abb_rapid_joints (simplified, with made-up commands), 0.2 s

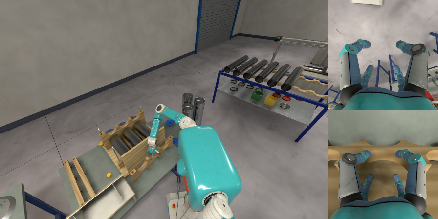R joints 54 70 -91 118 57 -62 74, 333 -342 291, 5 -7 -100, 100 -6 5, 74, tips 0 -44 123, 43 0 123, 0 44 123, -44 0 123. L joints 118 113 57 116 -105 -87 -163, -276 446 594, 0 0 -100, -66 -75 0, 75, tips 0 44 123, 44 0 123, 0 -44 123, -45 0 123. Torso joints 541. Base. Camera 250 419 1464, -5 -77 -64, -99 10 -4
T_ROB_R: MoveAbsJ [53.7,70.0,-90.8,118.3,57.3,-62.0,73.6], v10, fine, tool0;
T_ROB_R: g_MoveTo 73.9;
T_ROB_R: Set_thumb [0.0,-43.5,123.2];
T_ROB_R: Set_index [43.1,0.0,123.4];
T_ROB_R: Set_middle [0.0,43.8,123.1];
T_ROB_R: Set_ring [-43.8,0.0,123.2];
T_ROB_L: MoveAbsJ [118.1,112.6,57.4,116.4,-104.6,-86.5,-162.8], v10, fine, tool0;
T_ROB_L: g_MoveTo 75.4;
T_ROB_L: Set_thumb [0.0,44.4,122.7];
T_ROB_L: Set_index [44.0,0.0,123.0];
T_ROB_L: Set_middle [0.0,-44.4,122.9];
T_ROB_L: Set_ring [-44.6,0.0,122.8];
Set_torso [541.3];
Set_base [0.0,0.0,0.0];

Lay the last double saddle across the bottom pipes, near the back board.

T_ROB_R: MoveAbsJ [50.6,66.6,-91.4,113.6,54.3,-59.7,73.7], v200, fine, tool0;
T_ROB_R: g_MoveTo 74.3;
T_ROB_R: Set_thumb [0.0,-43.7,123.2];
T_ROB_R: Set_index [43.2,0.0,123.4];
T_ROB_R: Set_middle [0.0,44.1,123.1];
T_ROB_R: Set_ring [-44.1,0.0,123.3];
T_ROB_L: g_MoveTo 76.0;
T_ROB_L: Set_thumb [0.0,44.3,122.7];
T_ROB_L: Set_index [43.9,0.0,123.1];
T_ROB_L: Set_middle [0.0,-44.7,122.9];
T_ROB_L: Set_ring [-44.9,0.0,122.8];
Set_base [0.1,0.0,0.0];
